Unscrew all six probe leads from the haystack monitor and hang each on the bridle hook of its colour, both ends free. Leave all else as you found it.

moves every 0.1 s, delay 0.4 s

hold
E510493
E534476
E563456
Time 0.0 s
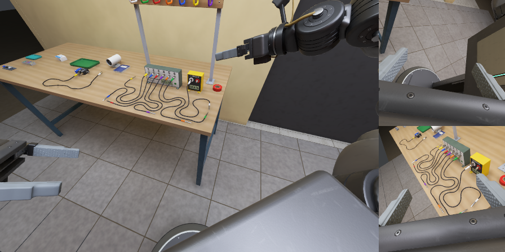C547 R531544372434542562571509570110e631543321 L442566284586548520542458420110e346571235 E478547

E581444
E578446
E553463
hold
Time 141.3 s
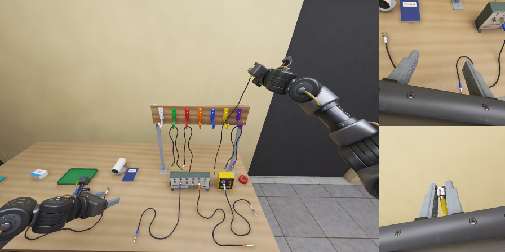C531 R576531431492500600585553507014e615562315 L414648343524571567594500467075e357613251 E500531

hold
hold
hold
hold
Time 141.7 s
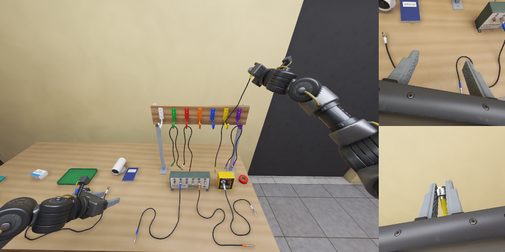C531 R576531431491500600585553507014e615562315 L414648343524570567594500467075e357613251 E500531

hold
hold
R501502477499500502500
R502505455499499504500
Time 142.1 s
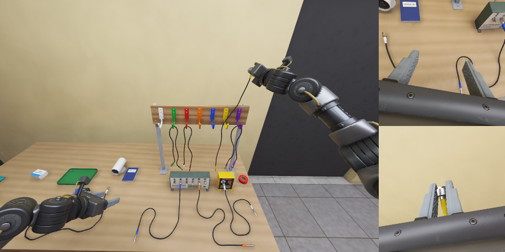C531 R576531431491500600585553507014e615562315 L414648343524571567594500467075e357613251 E500531

R503508441499499506500
R504510440499499506500
R503514441499500507500e531509471
R501519444498500507500
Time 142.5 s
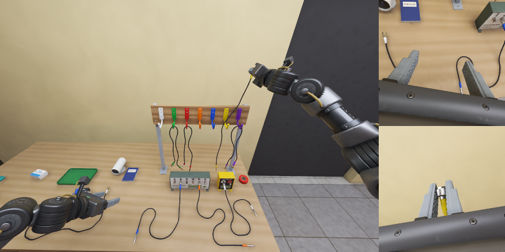C531 R576532426492501600584554507014e617562313 L414648343524571567594500466075e357613250 E500531

R500524446498500508500
R501527448497499509500
R502531450497499510500
R502536452497500511500
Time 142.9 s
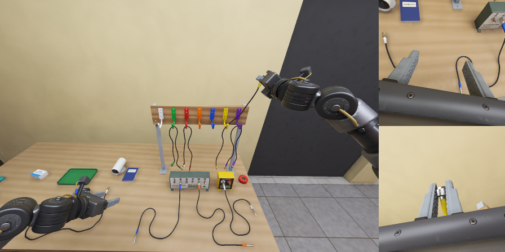C531 R577537403491501600579561507014e629568303 L414648343524570567594500466075e357613251 E500531

R501542458497501511500
R500547464496501512500
R499552470496501512500
R498554474496501512500e506546466
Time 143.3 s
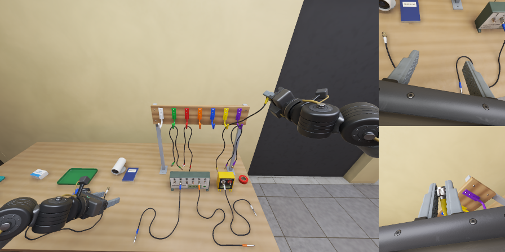C531 R577548383490503599571571505014e639572291 L414648343524570567594500466075e357613251 E500531

R499555478496501511500e498557465
R501553482497501511500e488565465
R501556487496501512500
R501557492496502512500
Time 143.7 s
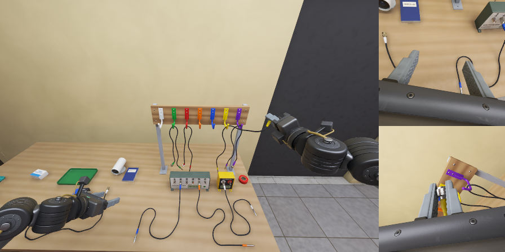C531 R577567369491506599558581501014e645581279 L414648343524571567594500466075e357613251 E500531

R499558500496502513500
R497560507495501513500
R494558515495501513500
R491556520494500513500
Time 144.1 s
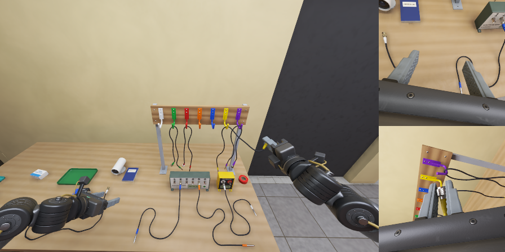C531 R577588363490510599545589495014e642603266 L414648343524571567594500466075e357613251 E500531

R489554524494500513500
R488552527494499512500
R487550527494499512500
R487546528493500512500
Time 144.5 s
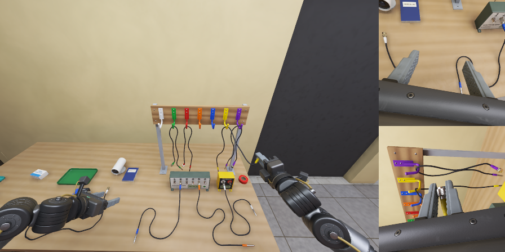C531 R575611367490515598528595489014e633621258 L414648343524570567594500467075e357613251 E500531

R487541528493500511500
R487538529493500510500
R486535530494499509500
R485533531494499509500
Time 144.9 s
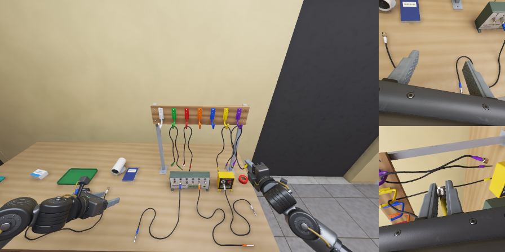C531 R571632377486520597512598482014e624628260 L414648343524571567594500467075e357613251 E500531

R485531533493500509500
R485528533493500508500
R489518524
R495507511498500502500
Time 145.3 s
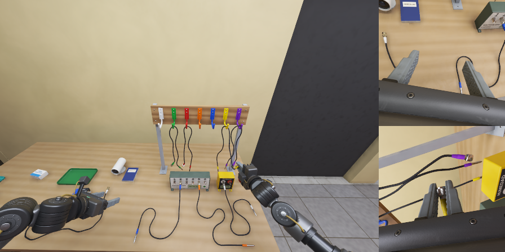C531 R566645387483525595500597474014e615633268 L414648343524571567594500467075e357613251 E500531

hold
hold
hold
hold
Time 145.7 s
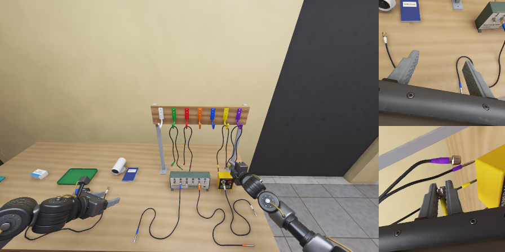C531 R561656399480531593490594467014e605634277 L414648343524571567594500467075e357613250 E500531

hold
R500500501
hold
hold
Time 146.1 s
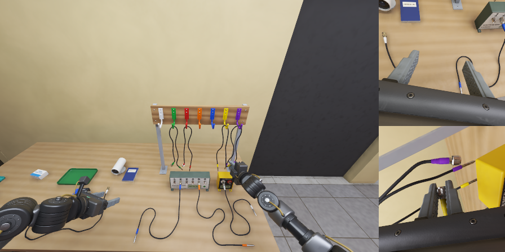C531 R561656400480531593489594466014e604634278 L414648343524570567594500467075e357613251 E500531

hold
R500500500500500500540
R500499500500500500540
R500499500500500500540
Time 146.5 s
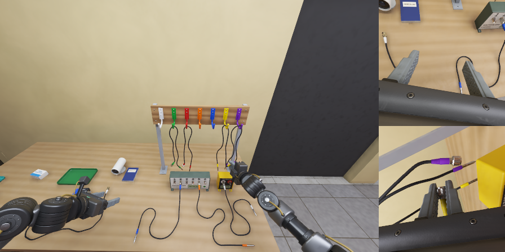C531 R561656400480531593489594467014e604634278 L414648343524570567594500467075e357613251 E500531

R500499500500500500540
R500500500500500500538
hold
hold
hold
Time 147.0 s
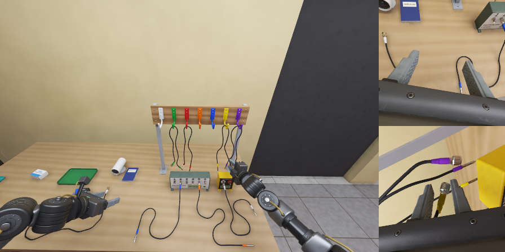C531 R561656400480531593489594466037e604634278 L414648343524571567594500467075e357613251 E500531

R501499498500499499500
R510495484499496495500
R520490467499492490500
R522487460498490486500
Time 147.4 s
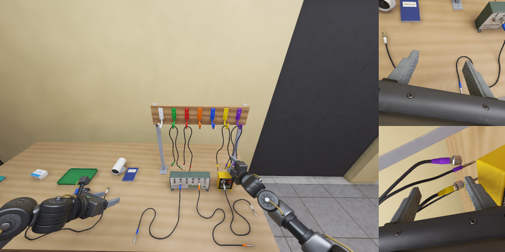C531 R561656400480531593489594466075e604634278 L414648343524571567594500467075e357613251 E500531

R514489462498488484500
R502492470498487483500
R492497476497487483500
R484500481497487483500
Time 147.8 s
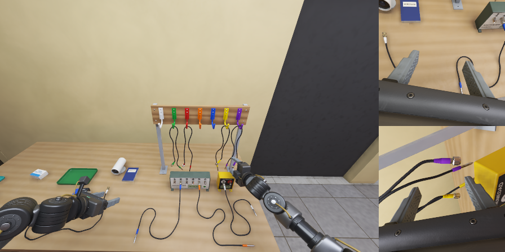C531 R564654394478533592497594465075e612632274 L414648343524571567594500466075e357613250 E500531

R479502483497487483460
R474503484498487483460
R470504485498488483460
R465506487498488483500
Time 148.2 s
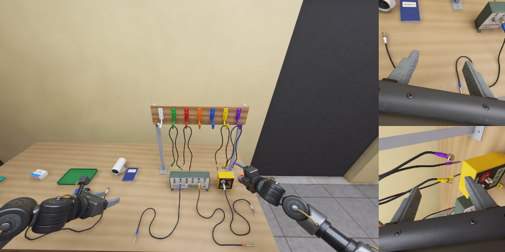C531 R566651382472542586523590464075e624625269 L414648343524570567594500467075e357613251 E500531

R461507489497488483463
R456508490497487483500
R452509491497487483500
R448512493497488484500
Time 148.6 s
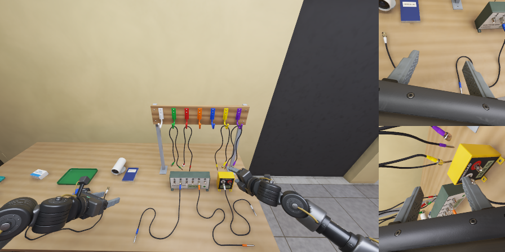C531 R556652375469551580549581468059e624622273 L414648343524570567594500467075e357613251 E500531

R444513495497488484500
R442514497497488484500
R442514500498489485500
R441515502498490486500
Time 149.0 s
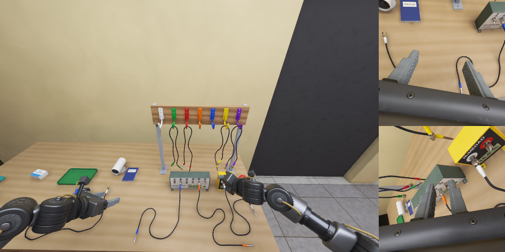C531 R540655371469561572571566475022e616623283 L414648343524571567594500467075e357613251 E500531

R442515503498491487500
R442515504498491488500
R444514505498491489500
R462510503499494492500
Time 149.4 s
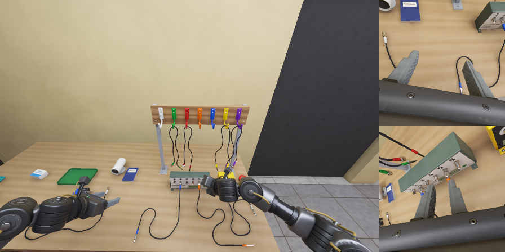C531 R518661370472570565587548486022e598624296 L414648343524571567594500467075e357613251 E500531

R483504501
hold
hold
hold
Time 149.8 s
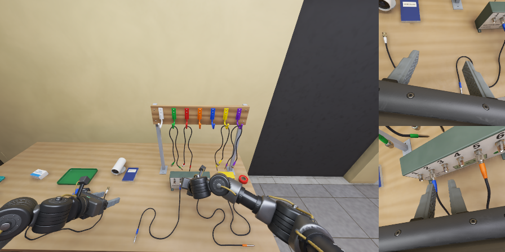C531 R495667372476576560595532496022e575621306 L414648343524571567594500467075e357613251 E500531

hold
hold
R499500500
hold
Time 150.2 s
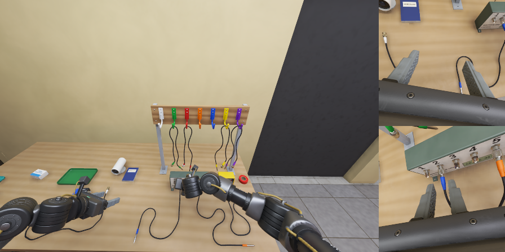C531 R491668373478577560596529498022e570620307 L414648343524570567594500467075e357613251 E500531

hold
hold
hold
hold
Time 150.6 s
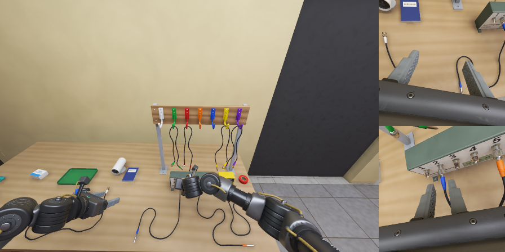C531 R491668373478577560596529498022e570620307 L414648343524570567594500467075e357613251 E500531

hold
hold
hold
hold
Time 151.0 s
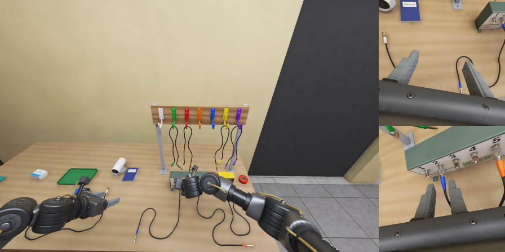C531 R491668373478577560596529498022e570620307 L414648343524571567594500467075e357613251 E500531

hold
hold
hold
hold
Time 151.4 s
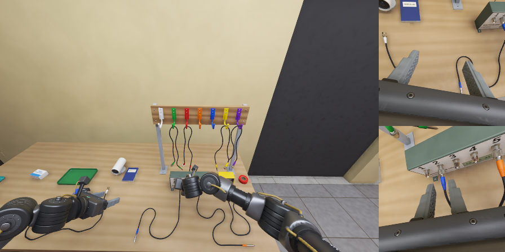C531 R491668373478577560596529498022e570620307 L414648343524570567594500467075e357613251 E500531

hold
hold
hold
hold
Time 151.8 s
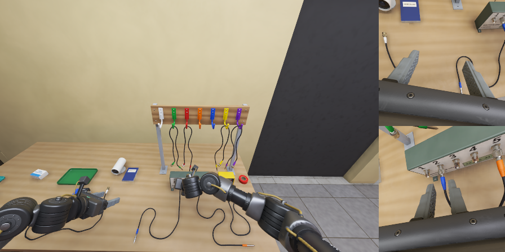C531 R491668373478577560596529498022e570620307 L414648343524570567594500467075e357613251 E500531

hold
hold
hold
R496513509499500503500
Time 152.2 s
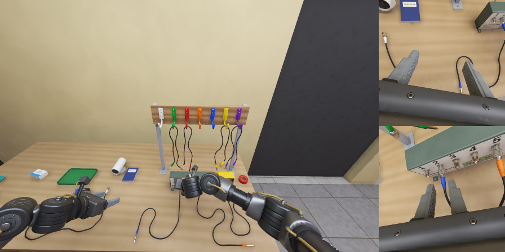C531 R491668373478577560596529498022e570620307 L414648343524570567594500467075e357613251 E500531

R493526518499500505500
R493528521500500504500
R495522518
R495517514501500501500
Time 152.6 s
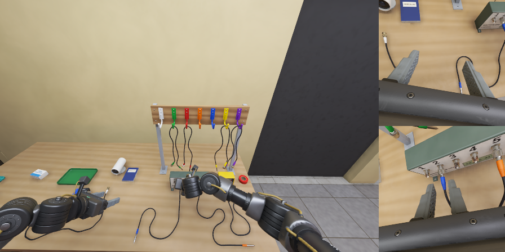C531 R491668373478577560596529498022e570620307 L414648343524570567594500467075e357613251 E500531

R494515512
R496510507
hold
hold
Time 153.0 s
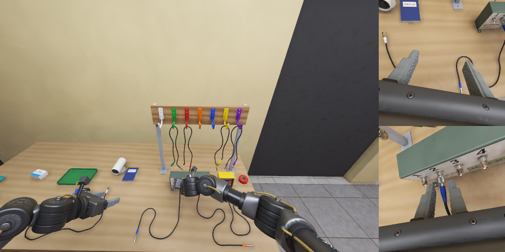C531 R488677380474577559594534498022e566619308 L414648343524571567594500467075e357613250 E500531

R501500500
hold
R501500500500500500478
hold
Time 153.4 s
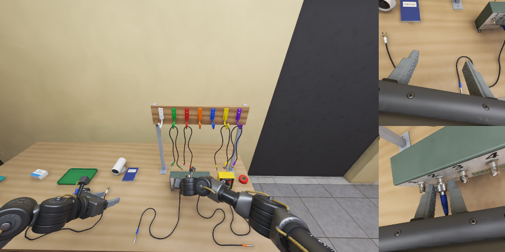C531 R487682383474576559594534498022e562619309 L414648343524570567594500467075e357613251 E500531

hold
hold
hold
hold
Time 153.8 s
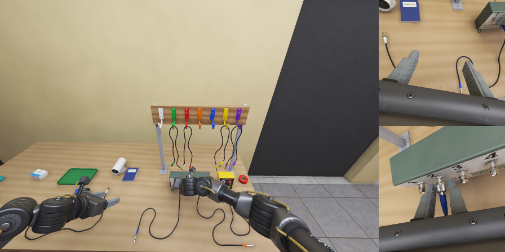C531 R487682383474576560594534498022e562619309 L414648343524570567594500467075e357613251 E500531

hold
hold
hold
hold
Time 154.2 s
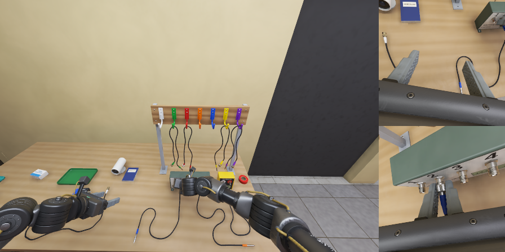C531 R487682383474576559594534498014e562619309 L414648343524570567594500467075e357613251 E500531

hold
R501500499
hold
hold
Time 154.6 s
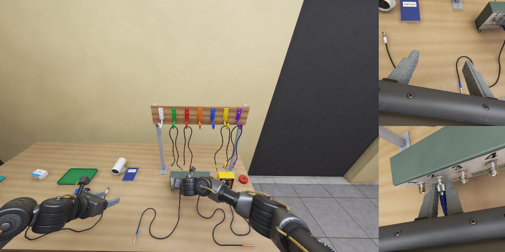C531 R487682383474576559594534498014e562619309 L414648343524570567594500467075e357613251 E500531

hold
hold
hold
hold
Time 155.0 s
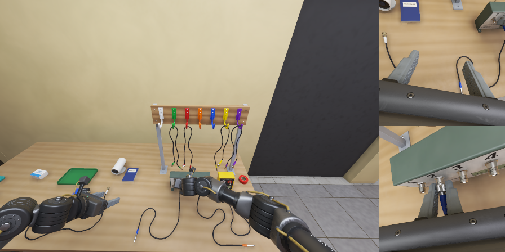C531 R487682383474576560594534498014e562619309 L414648343524571567594500467075e357613251 E500531

R502500499500500493500
R502501499500500486500
R502501499499500481500
R502501499499500481500
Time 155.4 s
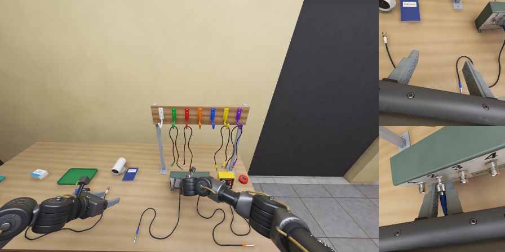C531 R487682383474576560594534498014e562619309 L414648343524571567594500467075e357613251 E500531

R502500499499500481500
R502500500500500482510
R501500500500500488504
hold
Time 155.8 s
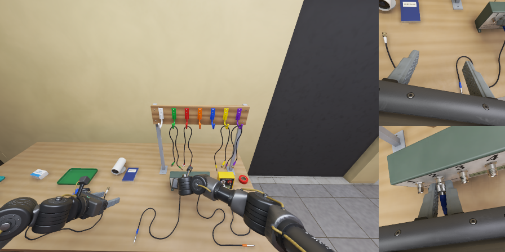C531 R487682383485579559598520498014e556616310 L414648343524570567594500467075e357613251 E500531

R500500500500499499500
R500499500
R500499500500500500500
R500499499500500502500
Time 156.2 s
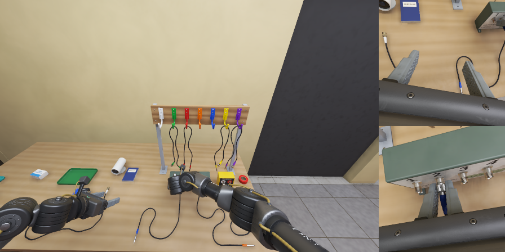C531 R488682383504581559600497497019e545612311 L414648343524570567594500467075e357613251 E500531

R499497500500500508500
R500494500500500514500
R504493501500500515500
R508497501500500513500
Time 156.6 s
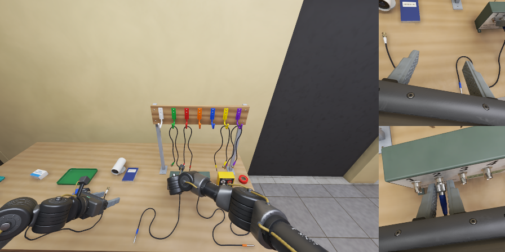C531 R488682383504581559600496498018e544612311 L414648343524571567594500467075e357613251 E500531

R505506501500500508500
R503515501
R501523501
R501525501
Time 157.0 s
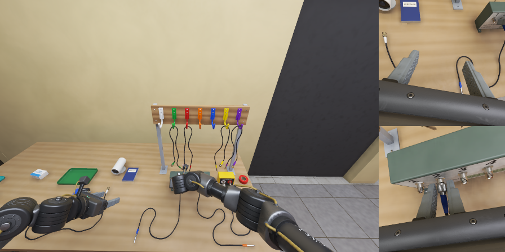C531 R488680383493581559599510498018e553614311 L414648343524570567594500466075e357613251 E500531

R496517501
R492506500
R492491500
R497482500
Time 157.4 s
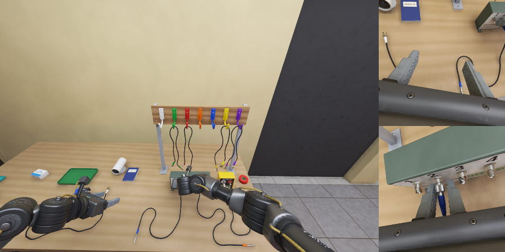C531 R488684384486579559598519498019e556616311 L414648343524570567594500467075e358613251 E500531

R501476501
R501475501
R506484500
R510495499
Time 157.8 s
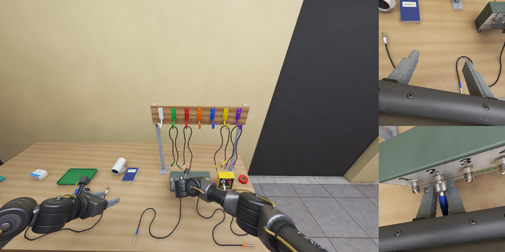C531 R485687383487580559598517498019e551616309 L414648343524571567594500467075e357613250 E500531

R508508499
R503518500
R501525500
R500524501
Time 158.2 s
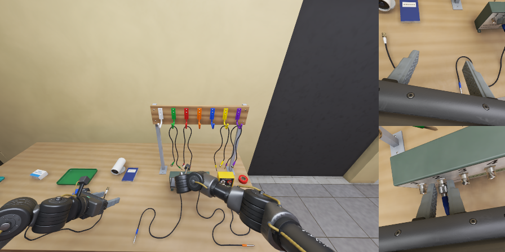C531 R487679383487580559598517498018e555614311 L414648343524571567594500466075e357613251 E500531

R496517500 L501500501
R492505500
R493492500
R497482500
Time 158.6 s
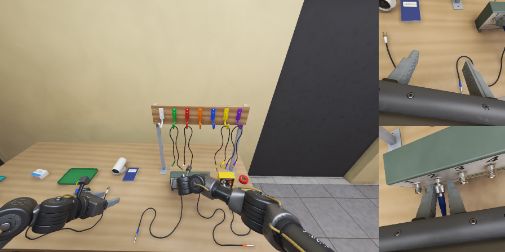C531 R488684384486579559598518498019e555616311 L414648343524570567594500467075e357613251 E500531

R500476500
R501476500
R506484500
R510495499 L499500499
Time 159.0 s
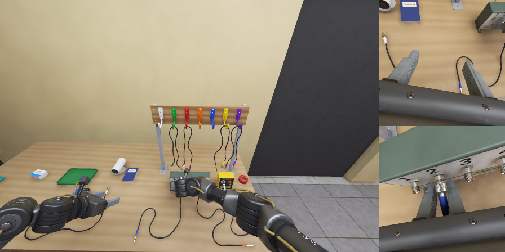C531 R485687383487580559599517498019e551616310 L414648343524571567594500467075e357613251 E500531

R509508500
R503518500
R501524500
R500524500
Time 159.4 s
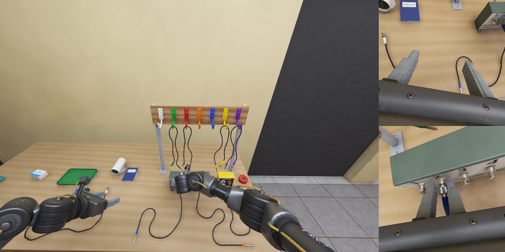C531 R487679383487580559598517498018e555614311 L414648343524571567594500466075e357613251 E500531

R496516500 L502500501
R492506500
R493492500
R497482500 L499500499
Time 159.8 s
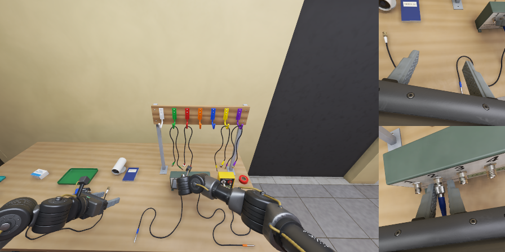C531 R488684384486580559598518498019e555615311 L414648343524570567594500467075e357613251 E500531

R500475501
R501476500 L499499499
R506484500
R510494499
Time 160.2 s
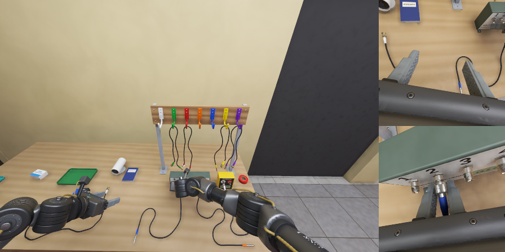C531 R485687383487580559599517498019e551615310 L414648343524571567594500467075e357613251 E500531

R510500499
hold
hold
R505501500 L502500500
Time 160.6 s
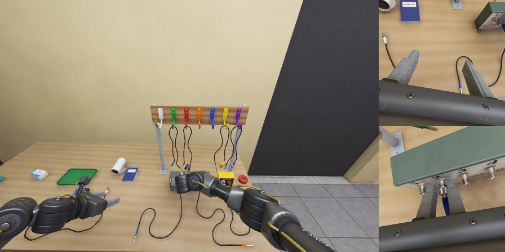C531 R487679383487580559598517498018e555614311 L414647343524570567594500467075e357612251 E500531

R506501500
L502499500
R505506500
R503514500
